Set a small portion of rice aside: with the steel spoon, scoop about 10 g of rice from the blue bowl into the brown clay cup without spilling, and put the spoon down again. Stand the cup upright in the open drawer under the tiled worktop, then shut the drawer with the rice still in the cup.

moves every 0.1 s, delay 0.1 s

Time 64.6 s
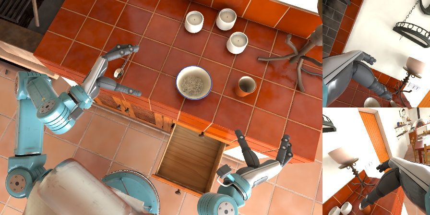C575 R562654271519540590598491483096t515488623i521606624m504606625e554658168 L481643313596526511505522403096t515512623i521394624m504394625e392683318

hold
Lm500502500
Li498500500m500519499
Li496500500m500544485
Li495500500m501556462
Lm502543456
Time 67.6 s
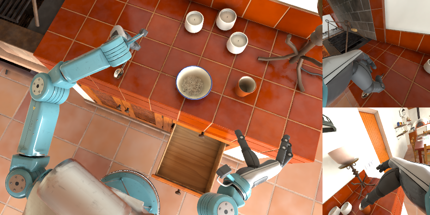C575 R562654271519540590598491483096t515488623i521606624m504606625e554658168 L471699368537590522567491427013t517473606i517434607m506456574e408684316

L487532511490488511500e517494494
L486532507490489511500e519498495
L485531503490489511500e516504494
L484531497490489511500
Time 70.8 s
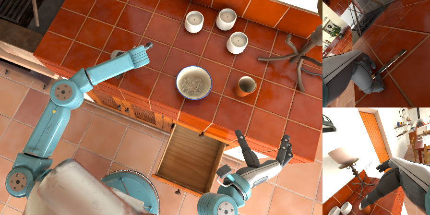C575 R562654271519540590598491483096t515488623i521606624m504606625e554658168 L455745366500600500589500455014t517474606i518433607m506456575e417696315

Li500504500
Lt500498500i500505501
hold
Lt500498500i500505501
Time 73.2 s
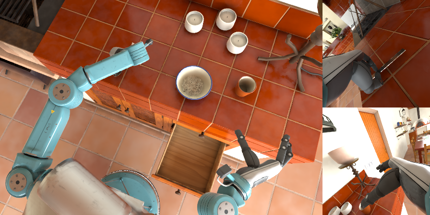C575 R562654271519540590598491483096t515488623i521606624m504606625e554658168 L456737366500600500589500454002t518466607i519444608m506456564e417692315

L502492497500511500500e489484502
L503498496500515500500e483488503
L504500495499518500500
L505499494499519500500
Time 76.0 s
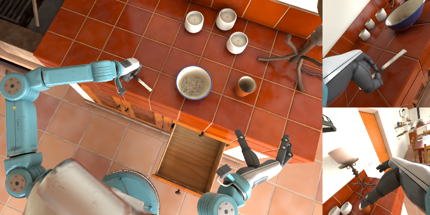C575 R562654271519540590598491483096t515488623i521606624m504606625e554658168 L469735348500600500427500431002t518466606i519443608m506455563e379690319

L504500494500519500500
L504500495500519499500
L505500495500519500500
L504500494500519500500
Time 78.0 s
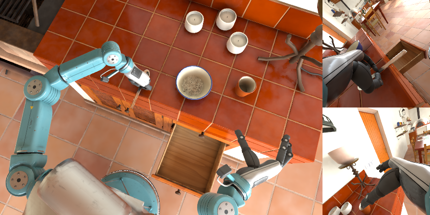C575 R562654271519540590598491483096t515488623i521606624m504606625e554658168 L476742338500600500408500538002t518466607i519444608m506455563e392702321

L500509500
L499506500
L499503500
L500501500
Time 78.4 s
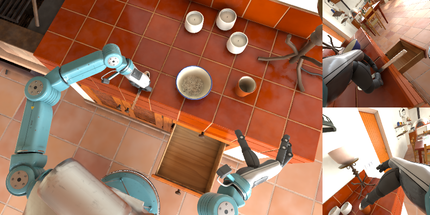C575 R562654271519540590598491483096t515488623i521606624m504606625e554658168 L476745338500600500408500538002t518466607i519443608m506455563e391704321

hold
Lt501495498
Lt500497499i500503499
Lt500501500i500499500
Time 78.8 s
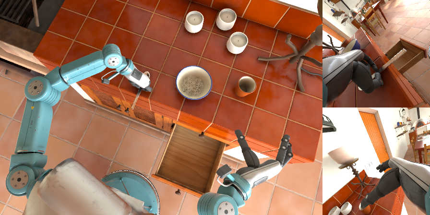C575 R562654271519540590598491483096t515488623i521606624m504606625e554658168 L476745338500600500408500538002t518466607i519444608m506455563e391704321

hold
Lt500502500i500498500
Lt500504500i499494500m500501502
Lt499508500i498489500m500501506
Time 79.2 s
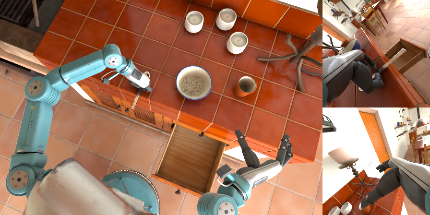C575 R562654271519540590598491483096t515488623i521606624m504606625e554658168 L476745338500600500408500538005t518468607i519441608m506455563e391704321

hold
Lm500500506
Lt500501500m500500506
Lm500500505
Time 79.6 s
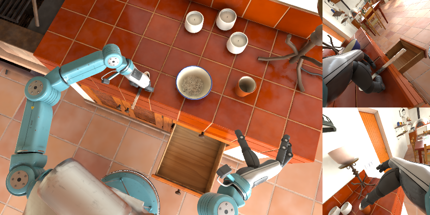C575 R562654271519540590598491483096t515488623i521606624m504606625e554658168 L476745338500600500408500538016t517475607i517432608m506456570e391704321

hold
hold
Lm500500501
hold
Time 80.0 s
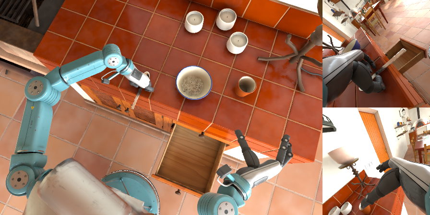C575 R562654271519540590598491483096t515488623i521606624m504606625e554658168 L476745338500600500408500538016t517475606i517432608m506456574e391704321

hold
hold
L500497500
L500491500
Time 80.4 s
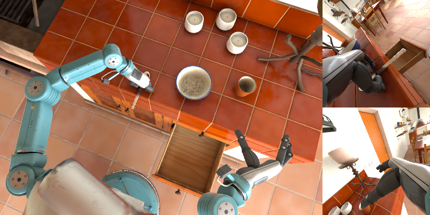C575 R562654271519540590598491483096t515488623i521606624m504606625e554658168 L476744338500600500408500538016t517475606i517432608m506456574e391704321

L500485500
L500482500
L500476500
L500469500
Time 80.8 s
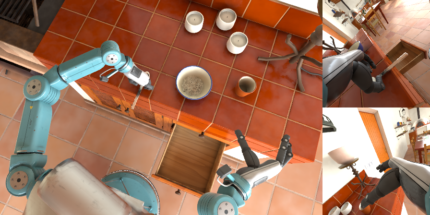C575 R562654271519540590598491483096t515488623i521606624m504606625e554658168 L476738338500600500408500538016t517475606i517432608m506456574e392701321

L504463500500500499500
L509462502499500497500e512480498
L518469505498499494500
L529479508496497491500
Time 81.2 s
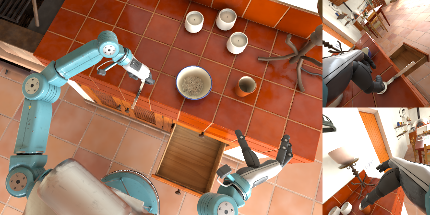C575 R562654271519540590598491483096t515488623i521606624m504606625e554658168 L480721339505600499407505537016t517475606i517432608m506456574e397693320

L538488510495497487500t500501500i500499500
L543493511495497485500
L542495511496496486500
L538496510497496487500
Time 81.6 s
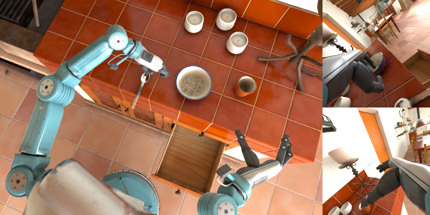C575 R562654271519540590598491483096t515488623i521606624m504606625e553658168 L498717343524597491409526532017t517476606i517431608m506456574e411695317

L530497508497497489500
L521499506498498492500
L512499503499499496500
hold
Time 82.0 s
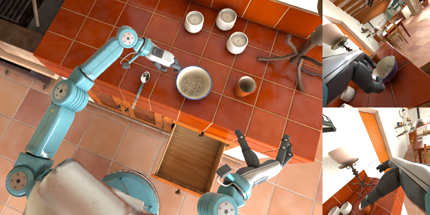C575 R562654271519540590598491483096t515488623i521606624m504606625e554658168 L509716345535593488411537528017t517476606i517431608m506456574e421696313

hold
hold
hold
Lt500501501i500498502m500500501
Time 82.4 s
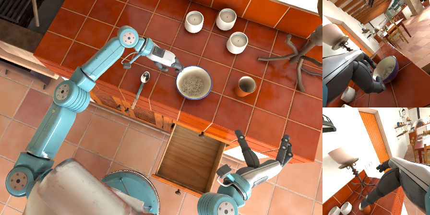C575 R562654271519540590598491483096t515488623i521606624m504606625e554658168 L509716345535593488412537528017t517476606i517431608m506456574e421696313

Lt501507509i499490511m499499513
Lt502519517i501477517m498488534
Lt499529516i502469513m498458547
Lt498529508i504476505m499445536
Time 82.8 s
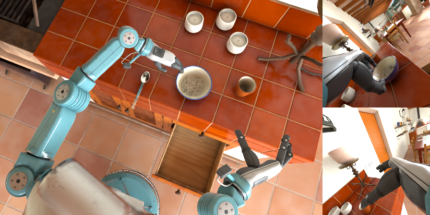C575 R562654271519540590598491483096t515488623i521606624m504606625e554658168 L509716345535593489411537528052t518493623i517407625m505445608e421696313

Lt498518501i504488500m500454517
Lt498509498i503496499m500472503
Lm500487500
hold
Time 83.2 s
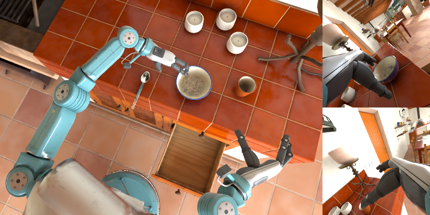C575 R562654271519540590598491483096t515488623i521606624m504606625e554658168 L509716345535593489411537528096t515512623i521396625m504396626e421696313

hold
hold
R501499502499498498500
R501498503498496496500
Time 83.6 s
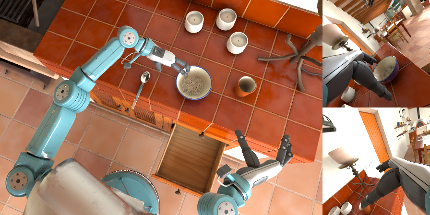C575 R562654271519540590598490484096t515488623i521606624m504606625e554658168 L509716345535593489411537528096t515512623i521397625m504394625e421696313

R502497505498494494500
R502495506497492492500e503506497
R503494507496490489500e503507496
R503494507496489486500e505510496 L500500500
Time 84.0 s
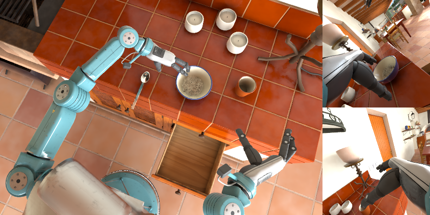C575 R563652273513543589597478496096t515488623i521606624m504606625e555661167 L509716345535593489411537528096t515512623i521397625m504394625e421696313

R504493508496488483500e507513497
R504492509496487480500e507514497
R504492509495487477500e508515498
R505492508495487473500e509517498
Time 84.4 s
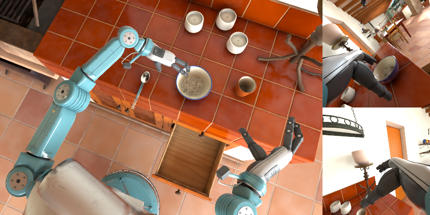C575 R564649277509546588586451516096t515488623i521606624m504606625e558666166 L509716345535593489411537528096t515512623i521397625m504394625e421696313

R506492507496487470500e510520499
R506493507497488466500e510521500
R505494507498489462500
R505495507499490459500
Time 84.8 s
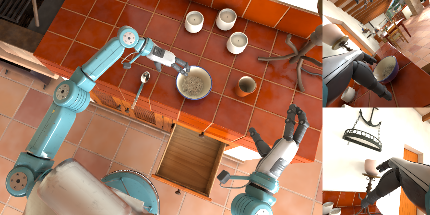C575 R567646280515546587554422532096t515488623i521606624m504606625e561672165 L509716345535593489411537528096t515512623i521397625m504394625e421696313

R505496508500492456500
R503499509502493452500e512527508
R499504510504495448500e513531512
R493510513506496444500e513532517
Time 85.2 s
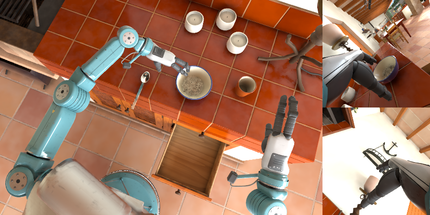C575 R569644283532530590490407535096t515488623i521606624m504606625e566683167 L509716345535593489411537528096t515512623i521397625m504394625e421695313

R483516518508495441500e514534522
R471523521510494439500
R460530523512493440500
R451536523513492442500
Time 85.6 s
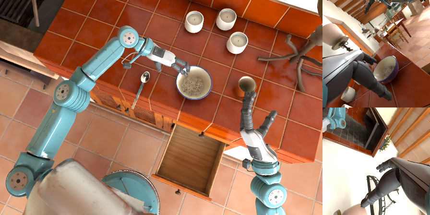C575 R560650291534487593418447522096t515488623i521606624m504606625e571697175 L509716345535593489411537528096t515512623i521397625m504394625e421696313

R444540521514489444500
R441546518514487446500e504516534
R440548514515485448500e503509532
R441550510515483450500e501506534
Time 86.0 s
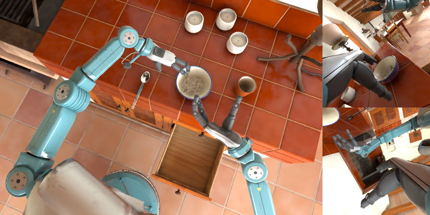C575 R534667300493455589403523504096t515488623i521606624m504606625e574707189 L509716345535593489411537528096t515512623i521397625m504394625e421695313

R446553507515482453500e500505533
R453553503514481456500e499502530
R460551499513481460500e497499530
R467547498512481464500e497498526
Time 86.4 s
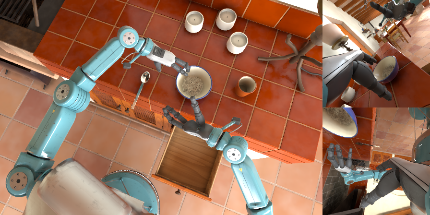C575 R508692302435464567446584493096t515488623i521606624m504606625e575709206 L509716345535593489411537528096t515512623i521397625m504394625e421696313

R474543496510482468500e497497523
R481538496508484473500e497496520
R487532497507486478500e497496516
R492525497505489482500
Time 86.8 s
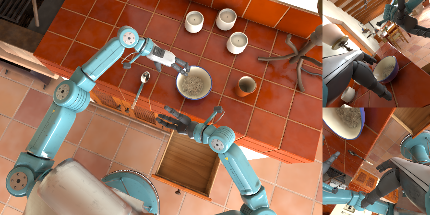C575 R498709300413486547483598496096t515488623i521606624m504606625e574708213 L509716345535593489411537528096t515512623i521397625m504394625e421696313

R495518497503492487500
R497511498502495492500
R499505500
hold
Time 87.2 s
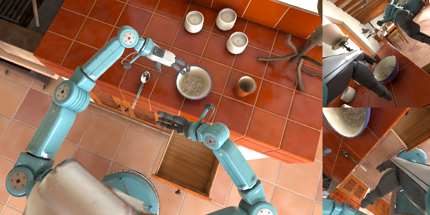C575 R496716299407500537500600500096t515488623i521606624m504606625e573707218 L509716345535593489411537528096t515512623i521397625m504394625e421696313

L500500500
hold
Rt500501500i500499500m500499500 Lt500499500i500501500m500501500
R499502501t500506501i500494501m500493500 Lt500494501i500506500m500507500
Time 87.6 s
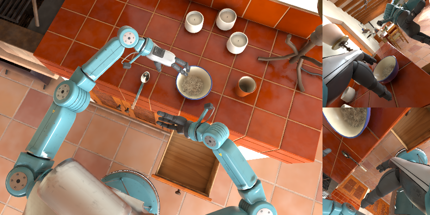C575 R496716299407500537500600500096t515488623i521606624m504606625e573707218 L509716345535593489411537528096t515512623i521397625m504394625e421696313

R498506502t500511501i500489501m500488500 L499500499t500488501i500510500m500512500
R496511505t500515501i500486501m500488500 Lt500484501m500512500
R495516507t500513500i500488500m500488500 Lt500486500i500509499m500512500
R494521509t500512500i500489500m500488500 Lt500487500i500511500m500512500
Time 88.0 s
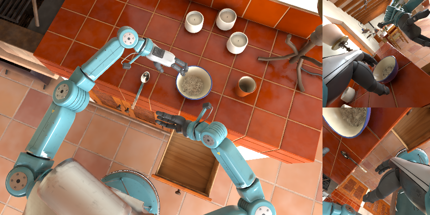C575 R495720301407500537500600500074t515503624i521590626m504593625e572709219 L508716345535593489411537528074t515497624i521409625m504408625e420696314

R492525510t500513500i500489500m500488500 Lt500487500i500512500m500512500
R490529512t500514500i500488500m500488500 Lt500486500i500512500m500512500
R491530513t500512500i500488500m500488500 Lt500489500i500512500m500512500
R490530512t500510500i500488500m500488500e494510512 Lt500491500i500511500m500512500
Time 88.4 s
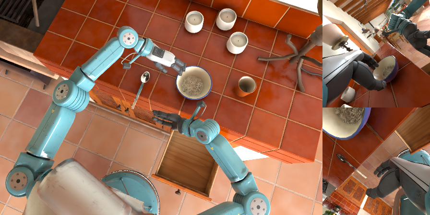C575 R491732306407500537500600500044t515518624i521576626m504578625e570715224 L508716345535593489411537528043t515481624i521424625m504423625e420696314

R490528512t500508500i500494500m500490500 Lt500497500i500503500m500502500
R489522511t500502500i500494500m500495500 Lt500502500i500501500m500501500
R488516509t500503500i500497500m500497500 Lt500498500i500502500m500502500
R486510508t500503499i500496499 Lt500492499i500507499m500505499
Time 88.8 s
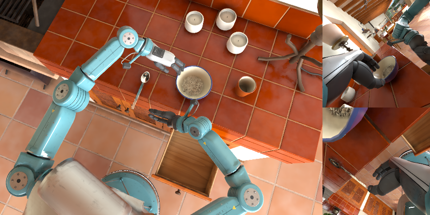C575 R486742311407499537499600500029t515524624i521568626m504569625e567719229 L508716345535593489411537528036t515479624i521429625m504427625e420696314

R486506507t500499500i500499500 Lt500499500i500501500m500501500
R488503506t500502500i500498500m500499500 Lt500497500i500502500m500501500
R491501504t501508498i500495499m500497499 Lt500501500i500498500
R494500502t500501500i500501500m499500500 Li500499500
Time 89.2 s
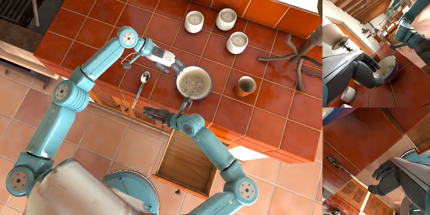C575 R481744313407500537500600500024t515527624i521565625m504567625e564720234 L508716345535593489411537528029t515475624i521432625m504430625e420696314

Rm500501500 Lt500501500
Rm500501500
hold
Rt500500501
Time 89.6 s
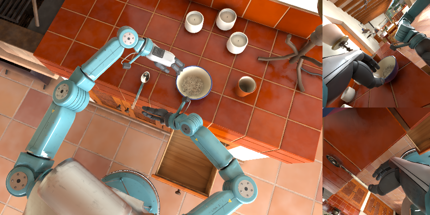C575 R481744313407500537500600500026t515526624i521567625m504567625e564720234 L508716345535593489411537528030t515476624i521431625m504430625e420696314

R497500501 L502505499
R492500503t500501500i500499500 L505513498m500501500
R488500505m500499500 L507518498t500497500i500501500
R486500506t500502499 L507519498t500500501i500500501
